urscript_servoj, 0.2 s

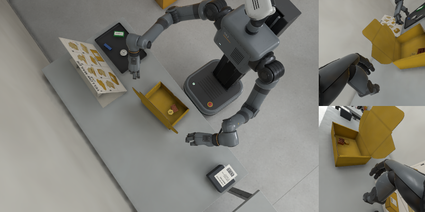R joints 22 45 -7 105 67 -81 -23, 586 -270 122, 1 0 -100, 65 76 0, 54, tips 17 11 124, 27 82 125, 6 82 124, -13 40 66. L joints 15 20 13 122 49 -86 -31, 576 270 194, 35 -9 -93, -68 66 -32, 40, tips 17 -19 123, 26 -75 125, 6 -75 125, -13 -40 67. Torso joints 614. Base. Camera 792 248 1511, -13 -18 -97, -81 58 0
servoj([0.3829, 0.7896, -0.1233, 1.8344, 1.1741, -1.4146, -0.3958]) # right
rq_move(111) # right
set_thumb([0.017, 0.011, 0.124]) # right
set_index([0.027, 0.082, 0.125]) # right
set_middle([0.006, 0.082, 0.124]) # right
set_ring([-0.013, 0.040, 0.066]) # right
servoj([0.2611, 0.3552, 0.2267, 2.1240, 0.8548, -1.4993, -0.5386]) # left
rq_move(148) # left
set_thumb([0.017, -0.019, 0.123]) # left
set_index([0.026, -0.075, 0.125]) # left
set_middle([0.006, -0.075, 0.125]) # left
set_ring([-0.013, -0.040, 0.067]) # left
set_torso([0.614])
set_base([0.000, 0.000, 0.0000])

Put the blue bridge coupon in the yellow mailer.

servoj([0.3547, 0.8309, -0.0526, 1.7637, 1.1942, -1.3991, -0.4289]) # right
servoj([0.2611, 0.3553, 0.2259, 2.1252, 0.8535, -1.4995, -0.5379]) # left
rq_move(147) # left
set_thumb([0.017, -0.018, 0.124]) # left
set_middle([0.006, -0.075, 0.124]) # left
